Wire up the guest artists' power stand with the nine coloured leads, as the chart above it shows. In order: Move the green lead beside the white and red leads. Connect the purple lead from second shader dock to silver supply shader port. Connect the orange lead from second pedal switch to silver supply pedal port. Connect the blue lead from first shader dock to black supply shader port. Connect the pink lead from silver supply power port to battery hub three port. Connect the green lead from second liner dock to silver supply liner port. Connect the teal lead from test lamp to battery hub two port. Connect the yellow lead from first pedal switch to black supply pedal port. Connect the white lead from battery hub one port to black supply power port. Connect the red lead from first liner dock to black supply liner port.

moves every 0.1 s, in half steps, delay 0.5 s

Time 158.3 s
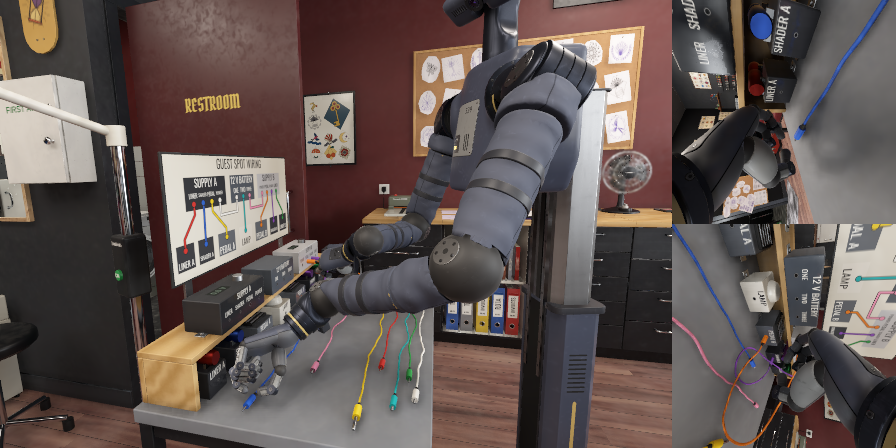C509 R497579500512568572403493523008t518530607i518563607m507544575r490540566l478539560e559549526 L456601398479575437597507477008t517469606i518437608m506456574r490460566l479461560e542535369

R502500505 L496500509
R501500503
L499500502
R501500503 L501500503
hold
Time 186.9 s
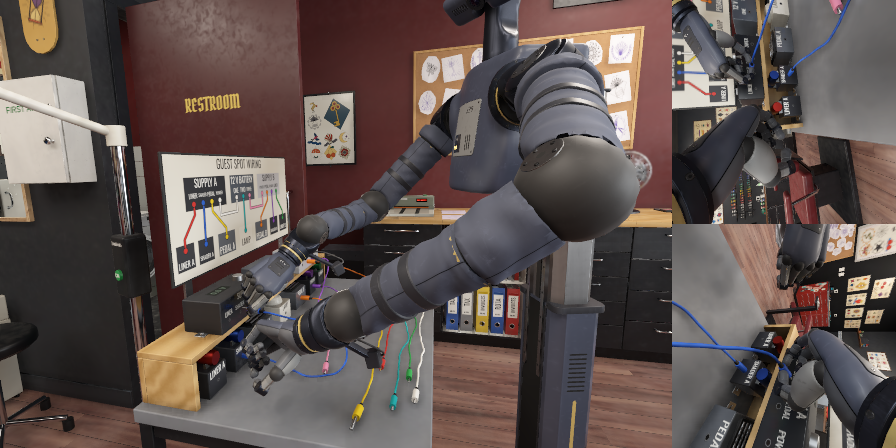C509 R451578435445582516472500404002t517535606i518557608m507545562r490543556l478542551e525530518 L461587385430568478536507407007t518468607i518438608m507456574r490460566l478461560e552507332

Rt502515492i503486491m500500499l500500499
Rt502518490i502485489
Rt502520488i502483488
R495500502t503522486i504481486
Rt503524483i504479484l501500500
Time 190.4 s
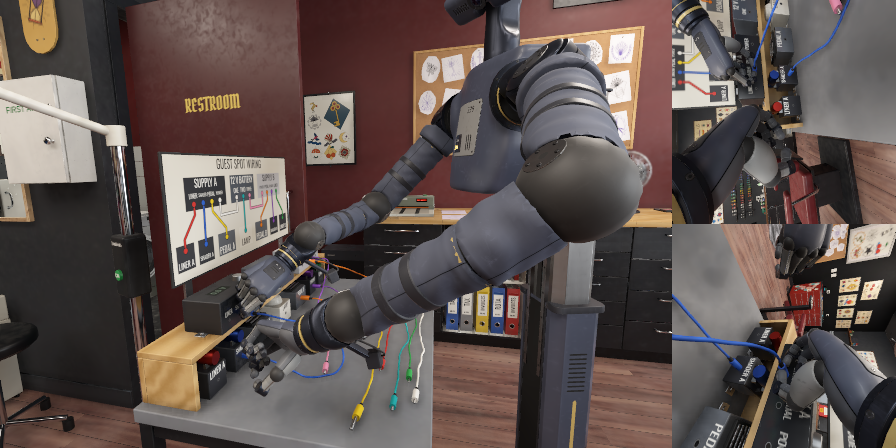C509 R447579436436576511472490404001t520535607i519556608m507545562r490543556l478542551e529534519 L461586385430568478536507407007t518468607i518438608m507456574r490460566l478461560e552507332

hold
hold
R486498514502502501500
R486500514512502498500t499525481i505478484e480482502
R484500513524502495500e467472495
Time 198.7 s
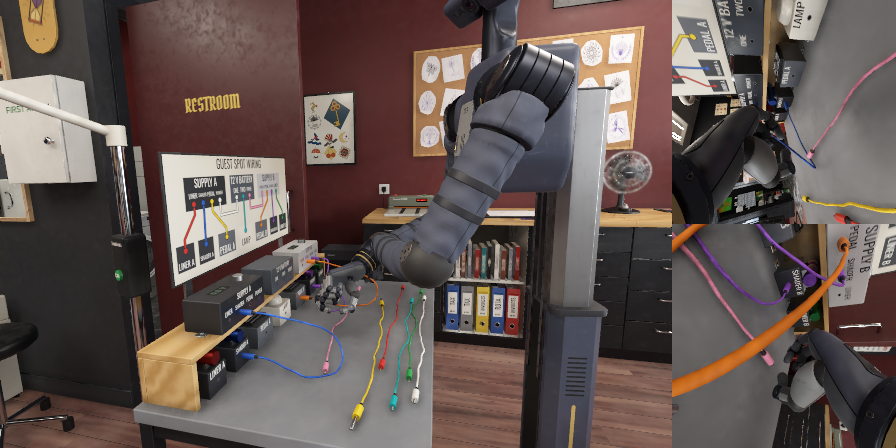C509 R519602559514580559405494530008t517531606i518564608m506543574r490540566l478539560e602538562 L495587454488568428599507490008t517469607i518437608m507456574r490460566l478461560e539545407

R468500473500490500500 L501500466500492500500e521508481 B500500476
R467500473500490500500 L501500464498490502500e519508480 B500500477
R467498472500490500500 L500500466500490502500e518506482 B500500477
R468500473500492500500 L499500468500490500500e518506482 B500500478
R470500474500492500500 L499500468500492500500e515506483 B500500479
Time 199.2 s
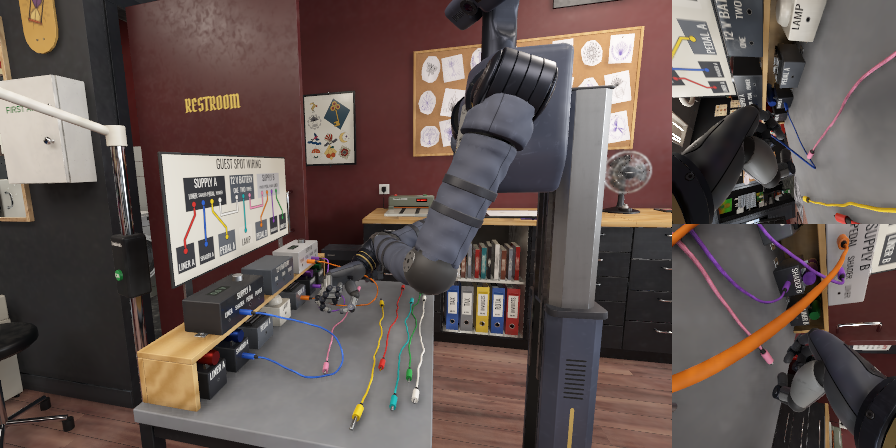C509 R520602559513580559405493530008t517531606i518564608m506543574r490540566l478539560e606541558 L495587454488568428599507490008t517469607i518437608m507456574r490460566l478461560e540548408

R472500474500492500500 L500500468498492500500e515506483 B500500480
R473500477500492500500 L501500470498492500500e515504485 B500500482
R473500477500492500500 L501500472500492500500e515502484 B500500483
R474500477500492500500 L501500472500492500500e512502484 B500500485
R476498480500492502500 L500500474500494500500e510504486 B500500486
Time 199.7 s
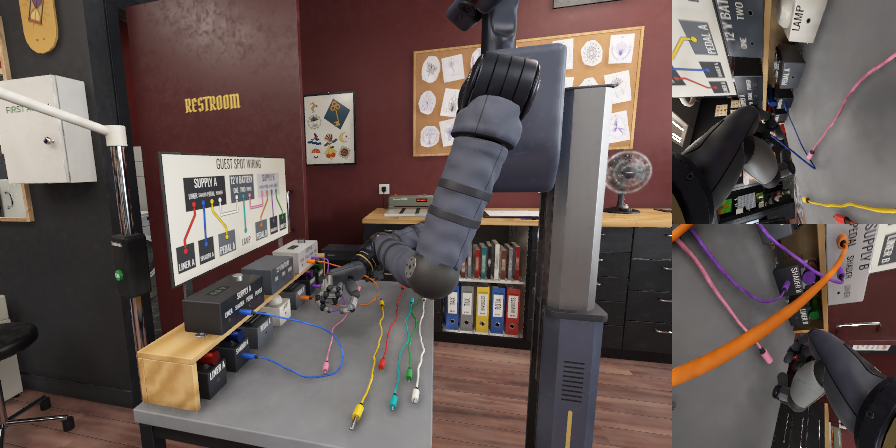C509 R519602559513579559405493531008t517531606i518564608m506543574r490540566l478539560e608543554 L495587454488568428599507490008t517469607i518437608m507456574r490460566l478461560e541550408

R480500482498494500500 L500500478500494500500e508504488 B500500488
R482500486500494500500 L500500480500494500500e506502490 B500500490
R484500486500496500500 L502500484500494500500e506500492 B500500492
R486500486500496500500 L502500486e506500492 B500500494
R488500488 L500500488500498500500 B500500496
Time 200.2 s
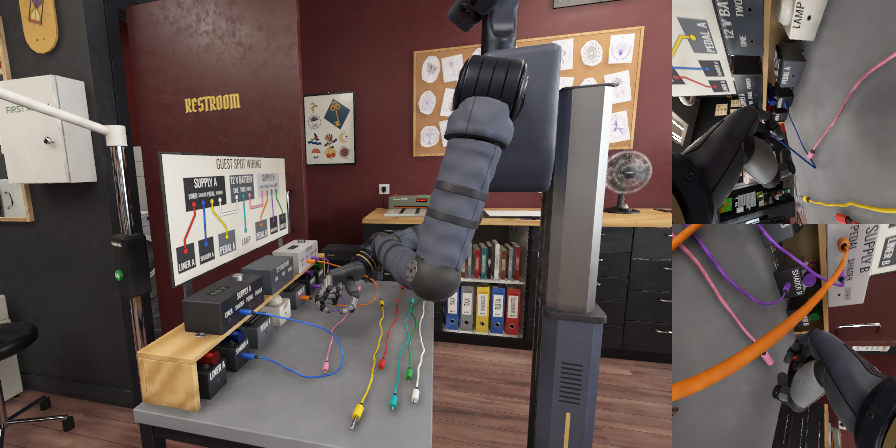C509 R519602558513579559405493530008t517531606i518564608m506543574r490540566l478539560e609545551 L495587453489568428599507491008t517469607i518437608m507456574r490460566l478461560e542551407

R492500492500498500500 L500500490500498500500
R494500494500498500500 L500500492
R494498496 L500500494498498500500
R496498496500498500500 L500500496
R498500498
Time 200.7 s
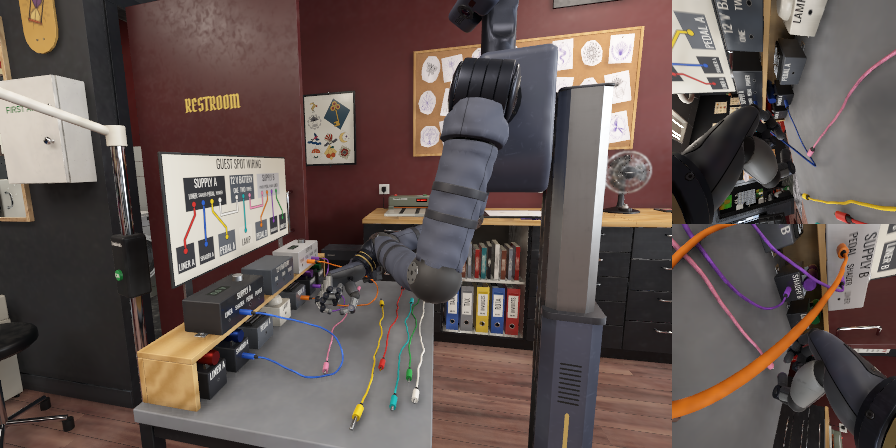C509 R517602557512579559404493528008t517531606i518564608m506543574r490540566l478539560e608546550 L496587452490568428599507492008t517469607i518437608m507456574r490460566l478461560e542551406

hold
hold
R498510496500498500500
R498522492
R498530492500496502500
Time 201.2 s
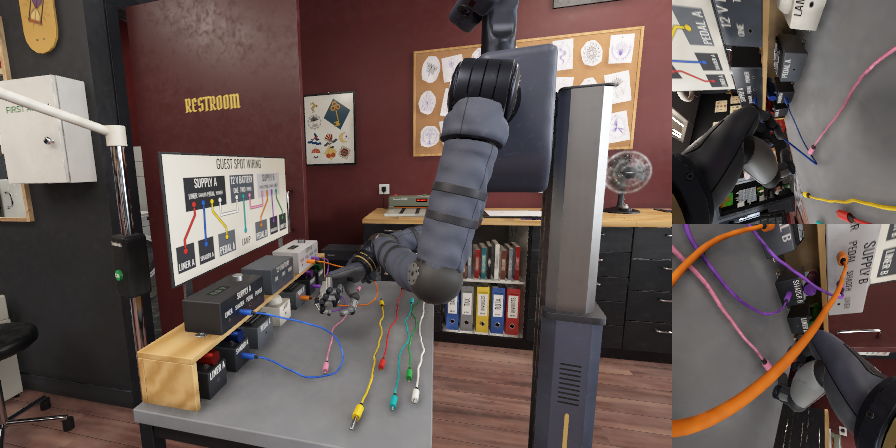C509 R516602556511579560404494527008t517531606i518564608m506543574r490540566l478539560e607546549 L495587450491568427600507493008t517469607i518437608m507456574r490460566l478461560e542551405

R498532494
R500528498
R500518500
R500510500
hold
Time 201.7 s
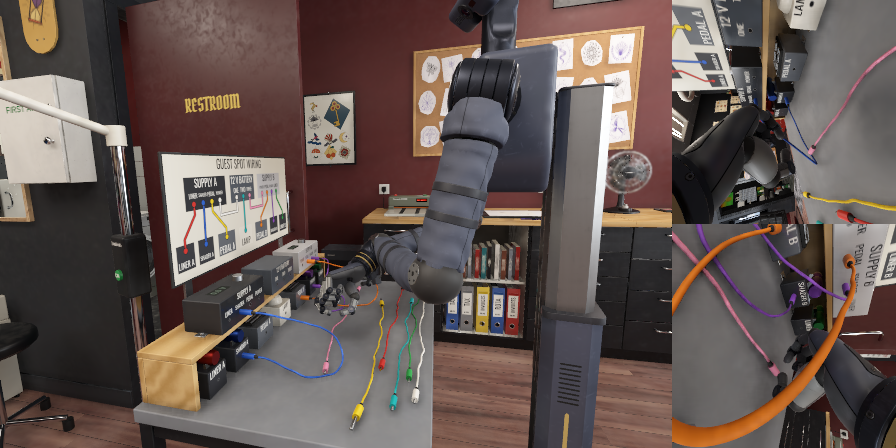C509 R515606555510579560403493525008t517531606i518564608m506543574r490540566l478539560e607547548 L495587450491568427600507493008t517469607i518437608m507456574r490460566l478461560e542551405

Rt502499501
Rt502503501i500496500
Rt502504501i501495500
Ri501495500
Ri501495500
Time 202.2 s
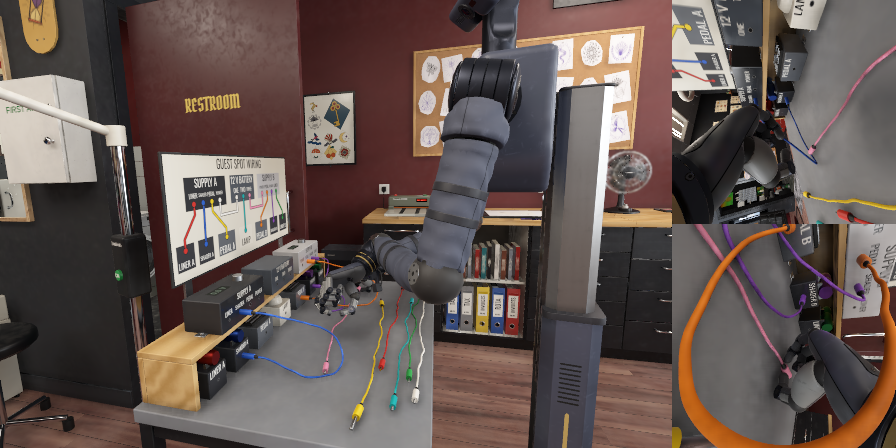C509 R515609554509579560403493525007t516531606i518564608m506543574r490540566l478539560e606547546 L496587450491568427600507493008t517469607i518437608m507456574r490460566l478461560e542551405

Rt501502500
Rt501498500i500499500
Rt502506496i501492495m500500498r500500499l501500499
Rt503515491i503485490m500500497r500500497l501500497
Rt504519489i504482488m500500497
Rt504518490i504483489m500500497r500500497l501500497
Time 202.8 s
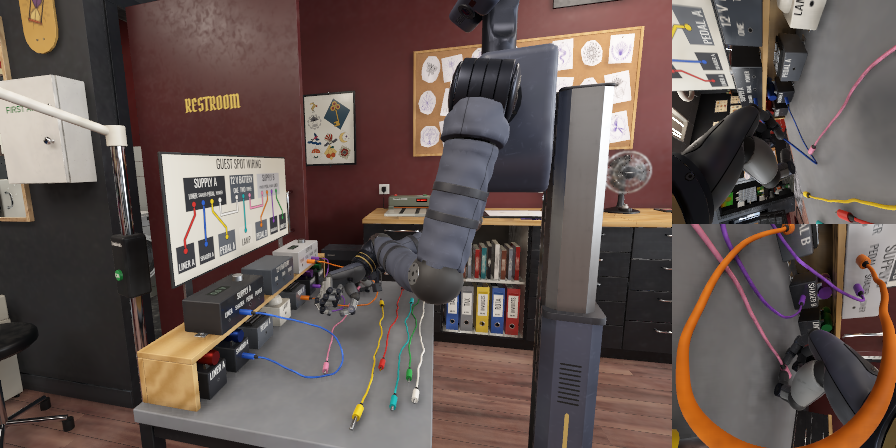C509 R515609555509579560403492525002t516535606i519559608m506543574r490540566l478539560e606547547 L496587450491568427600507493008t517469607i518437608m507456574r490460566l478461560e542551405

Ri504482489m500500497r500500497
Rt503517491i504483490m500500497l501501498
Rt503516491m500500497r500500497l500500498
R502504500t503515492i503485491m500500497l500500498
R502498500t503514492m500500497r500501497l500500498 L500508508502502500500
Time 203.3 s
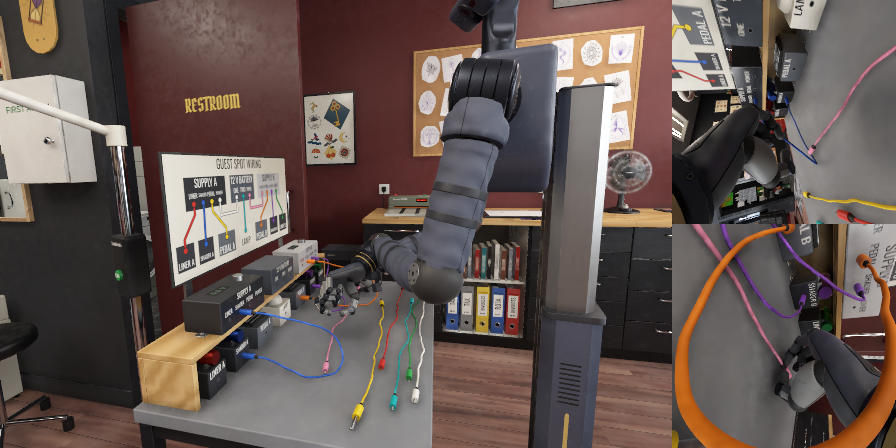C509 R515609555509579560403492525001t517535605i518558607m506544569r490540562l479539556e606547547 L496587450491568427600507493008t517469607i518437608m507456574r490460566l478461560e542551405

R504490502t503513493i503486492m500500497l500501498 L501516516506502500500
R504480508t502511494i502489493r500501498 L503526526510504500500
R505470518502500498500t501507497i501493496m500501498r500501498l500501499 L503532532512506500500
R508468538506500498500t501504497i500495497l500501499 L505536534514506497500
R510472556508500498500t501504498m500501499r500501499 L505536536514506497500
R513480568510500498500i500496498r500502499 L503536536514508499500
R513486570510500498500e512478540 L503532532512508500500
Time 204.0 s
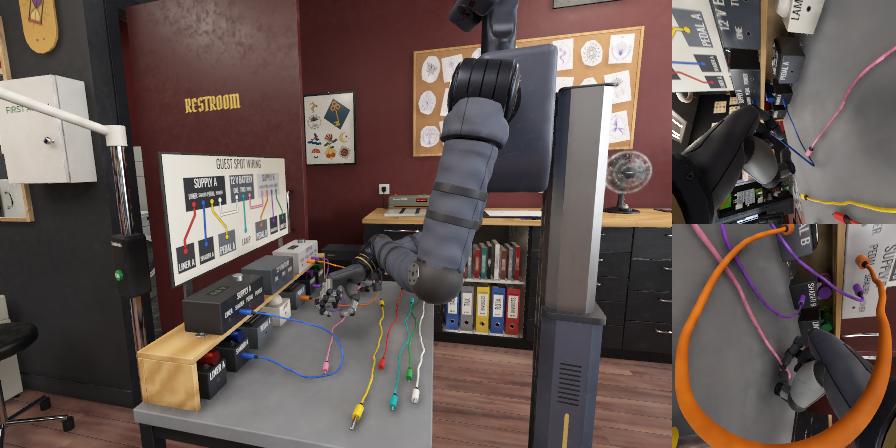C509 R515608555509580560403493525001t517535606i519557608m506544564r490541558l479540552e607547547 L495590453490570429599507492008t517469607i518437608m507456574r490460566l478461560e543551407

R515492571510500498500 L503522520508504500500
R515498571510500498500t500504498 L500512512506502500500
R515502571510500498500 L500506506
R515500569510500498500
R512500558508500498500
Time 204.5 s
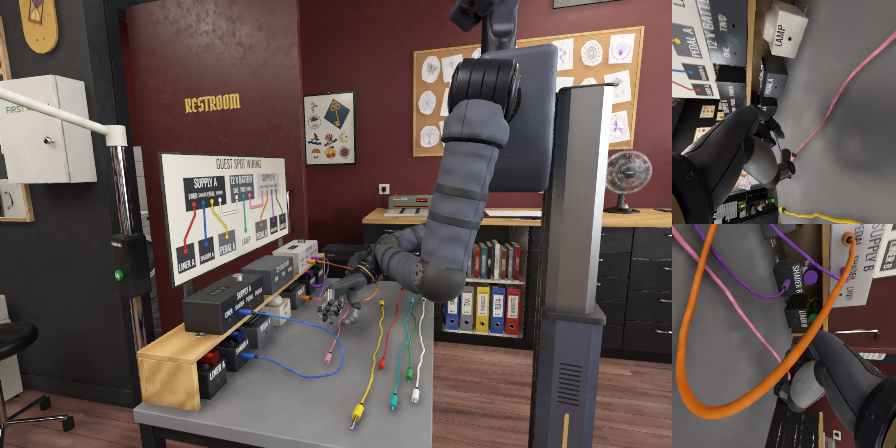C509 R518601568511575565403493524002t518534606i518557608m506545562r490543556l478542551e610542556 L496599462486578438599507487008t517469607i518437608m507456574r490460566l478461560e545552411

R510500540
R505500520502500500500
hold
R500500500
hold
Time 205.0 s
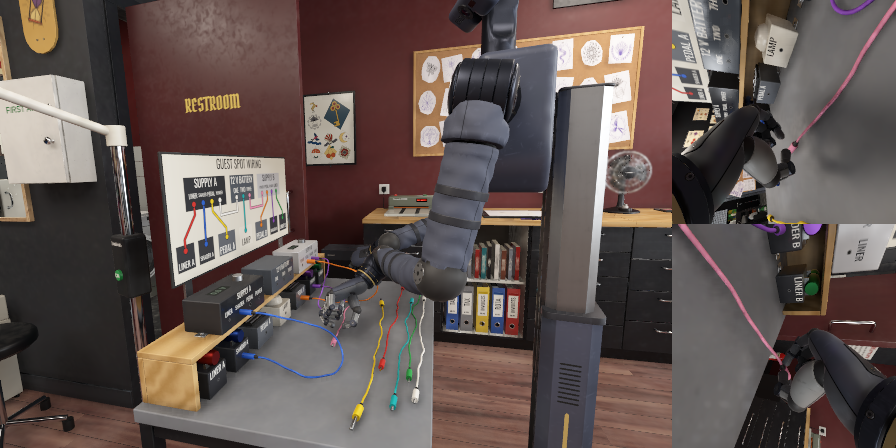C509 R522600588513569571403493524002t517534606i518557608m506545562r490543555l478542551e613538562 L497602465486580441599507486008t517469607i518437608m507456574r490460566l478461560e546552411

hold
L498504504500502500500
L496512508500504500500
L494520510500506500500
L494526510500506500500
L496526506
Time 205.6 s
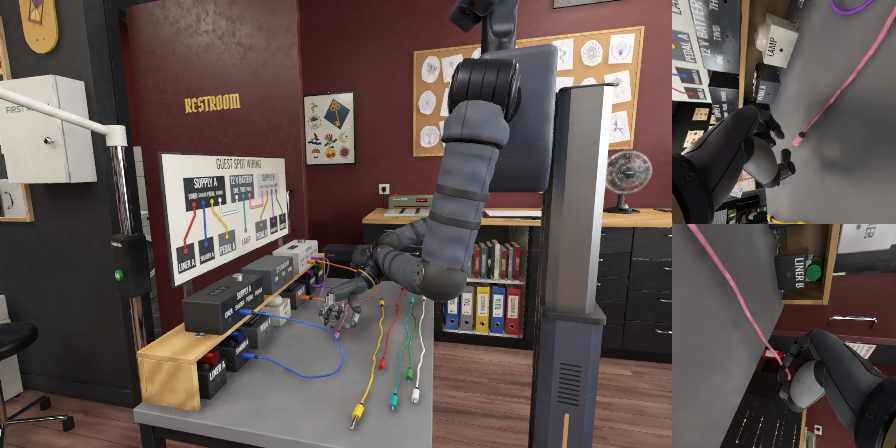C509 R523600591513568572403493523002t517534606i518557608m506545562r490543555l478542551e614537563 L497602465486580441599507486008t517469607i518437608m507456574r490460566l478461560e546552411

L498524502
L498518500
L500510500
L500506500
L500506498t502500501
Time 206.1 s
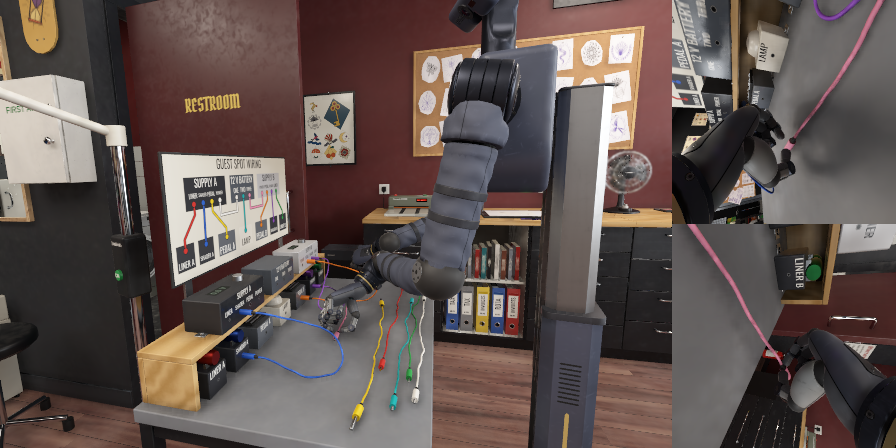C509 R523600591513568572403493523002t517534606i518557608m506545562r490543555l478542551e614537563 L495608467483580442598507482008t517469607i518437608m507456574r490460566l478461560e545552413

Lt502496501i500505500
Li501505500
Lt502496500i501505500
Li501505500
hold
Lt501499499i500504498
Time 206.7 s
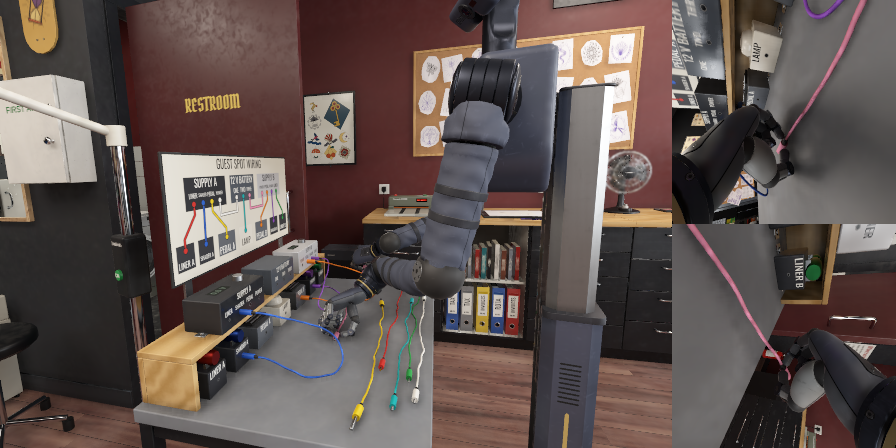C509 R523600591513568572403493523002t517534606i518557608m506545562r490543555l478542551e614537563 L495609467483580442598507482007t516468606i518437608m507456574r490460566l478461560e545552414

Lt502490494i502512493m500500497r500500498l501500498
Lt503482489i504518488r500500497
Lt503482489i504518488m500500497r500500497l501500497
Lt503482489i504519488m500500497r500500497
Lt503483490i504518489m500500497r500500497l501500497
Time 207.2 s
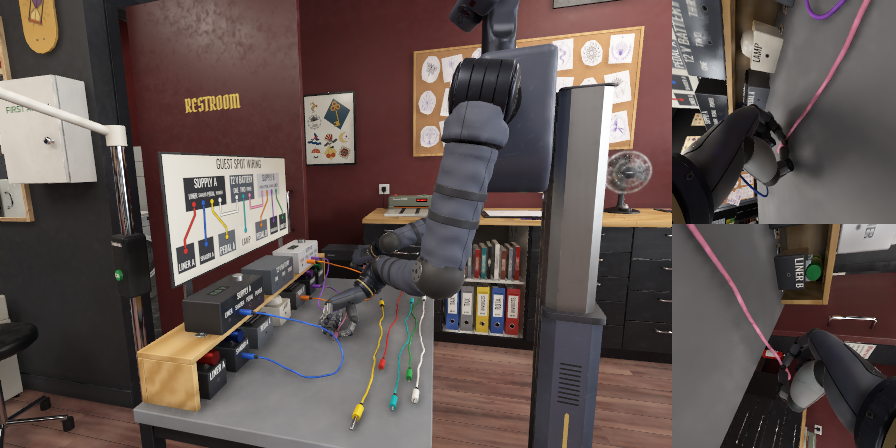C509 R523600591513568572403493523002t517534606i518557608m506545562r490543555l478542551e614537563 L495609467483580442598508482002t517465606i518441608m507456574r490460566l478461560e545552414

Lm500500497r500500497
Lt503484491i503517490m500500497r500500497l500500498
L502504498t503485492i503516491m500500497r500499497l500500498
Rt499504498 L504498500t503486492m500500497l500499498
R502500498 L508488500i502515491m500500497r500499498
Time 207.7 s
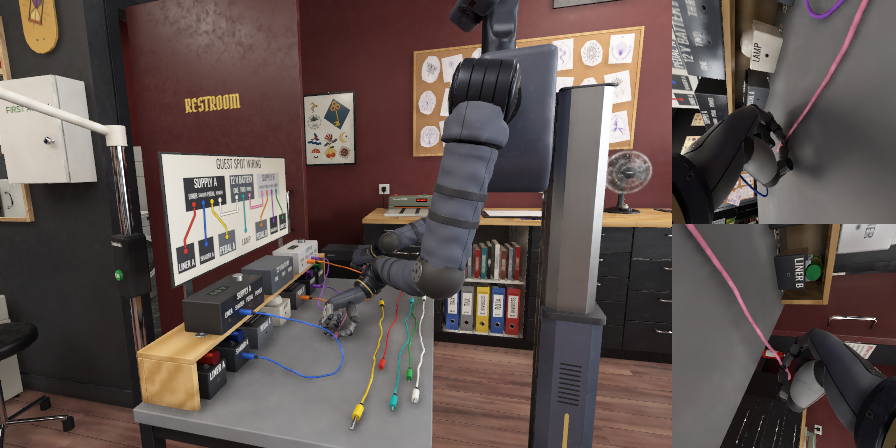C509 R523600591513568572403493523002t517534606i518557608m506545562r490543555l478542551e614537563 L495609467483580442598508482000t517464605i518441607m507456569r490460561l479461556e545552414

R518494491 L520470499t502487492i502514491m500499498l500499499
R539488484 L534454497t502491495i501510494m500499498r500499498l500499499e507500482
R567484475e555478514 L560450490t501496498i500506497l500499499e519502475
R589484468e571470517 L581454483t501494497r499499499l500499499e533506471
R601486466i501495497e577466515 L597470476t501493496i501507496r499498499e545506470
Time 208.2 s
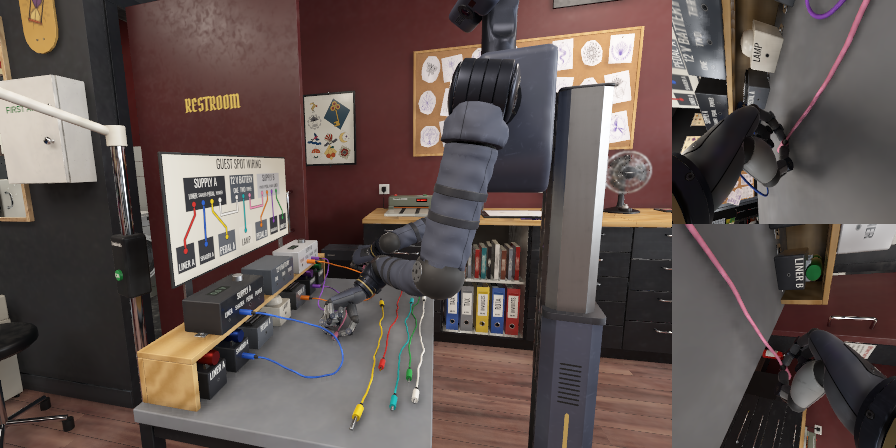C509 R523600590513568572403493523002t516535606i518557608m506545562r490543555l478542551e614537563 L496607467483580442598507482000t517464606i520442608m507456564r490459557l479460552e546552414

R603488470t500505497i501494496 L599482474t501492495i502508495e553504470
R599490470t501506497i502493496 L593488476t501491495i502509495r500499500e569502475
R587490468502496500500t501508496i502492495 L577490483498504500500t501490494i502510494e579500481
R547486466502488498500t501509496i502490494 L542486496498514500500t501491495i501509495e557498484
R504482462502478496500t501510495 L508480510496524502500t501494497i501506497e515498485
